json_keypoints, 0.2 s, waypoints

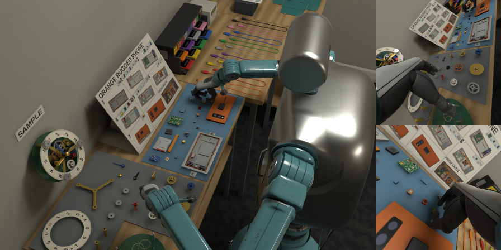R 476 -339 16, 1 0 -100, 100 -4 1, 7, tips 18 31 106, 18 63 108, 6 43 74. L 422 302 149, 0 0 -100, -77 64 0, 96, tips 15 12 123, 21 -106 124, 4 -106 125. Base. Camera 88 891 1253, 24 -64 -73, -94 -34 -1
{"right": {"points": [475.6, -339.4, 136.4, 462.5, -338.6, 16.3, 489.9, -339.6, 16.4], "thumb": [17.8, 30.7, 106.4], "index": [17.6, 62.9, 108.3], "middle": [6.1, 43.3, 73.8]}, "left": {"points": [422.6, 302.0, 269.5, 377.7, 339.3, 149.7, 466.8, 265.1, 149.3], "thumb": [15.2, 12.0, 123.1], "index": [21.2, -105.7, 124.2], "middle": [4.1, -106.2, 125.3]}, "base": [0.0, 0.0, 0.000]}

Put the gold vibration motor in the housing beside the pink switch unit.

{"right": {"points": [475.5, -340.3, 127.4, 461.8, -339.6, 7.3, 490.5, -340.7, 7.4], "thumb": [17.8, 30.6, 106.4], "index": [18.6, 62.4, 108.2], "middle": [5.8, 43.5, 73.8]}, "left": {"points": [422.5, 301.0, 269.6, 377.3, 338.1, 149.8, 466.7, 264.1, 149.4]}, "base": [-0.4, -0.2, 0.000]}
